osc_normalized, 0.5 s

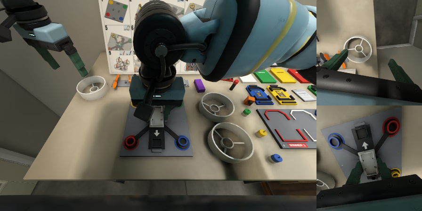R 411 4 41, 0 2 -100, 0 100 2, 41. L 550 291 101, 0 0 -100, 34 94 0, 110. Base. Head 0 52. Camera 229 0 317, 62 0 -79, 0 -100 0

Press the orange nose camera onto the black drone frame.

[0.004, -0.009, 0.106, 0.000, 0.000, 0.000, 0.11, 0.000, 0.000, 0.000, 0.000, 0.000, 0.000, -1.00, 0.000, 0.000, 0.000, 0.000, 0.000]
